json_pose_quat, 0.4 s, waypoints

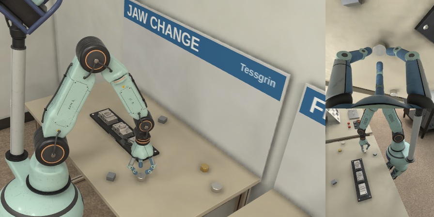R 317 -98 55, 1 0 -100, 100 1 1, 38, tips 0 -29 145, 22 13 144, -23 13 144. Base. Camera -412 -1093 1128, 54 66 -53, 80 -60 7
{"arm": {"position": [0.317, -0.098, 0.055], "rotation": [0.004, 0.702, 0.712, 0.004], "gripper": 0.038, "thumb": [0.000, -0.029, 0.145], "index": [0.022, 0.013, 0.144], "middle": [-0.023, 0.013, 0.144]}, "base": [0.000, 0.000, 0.000]}

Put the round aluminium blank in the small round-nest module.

{"arm": {"position": [0.317, -0.098, 0.052], "rotation": [0.001, 0.702, 0.712, 0.003], "gripper": 0.050, "thumb": [0.000, -0.033, 0.147], "index": [0.029, 0.017, 0.147], "middle": [-0.028, 0.017, 0.147]}, "base": [-0.001, 0.000, 0.000]}
